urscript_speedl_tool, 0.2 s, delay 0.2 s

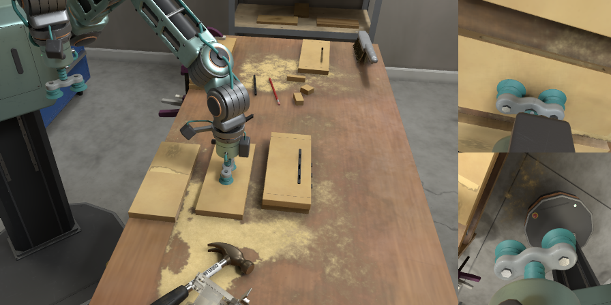R -314 407 734, 0 100 0, -80 0 -59, 40. L -3 626 749, -1 100 0, -15 0 -99, 0. Camera 642, 0 60 80, 100 0 0

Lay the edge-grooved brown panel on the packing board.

speedl(in_tool([0.000, 0.000, 0.000, 0.00, 0.00, 0.00]), a=5) # right
rq_move(0) # right
speedl(in_tool([-0.011, 0.002, -0.063, 0.00, 0.00, 0.00]), a=5) # left
rq_move(255) # left
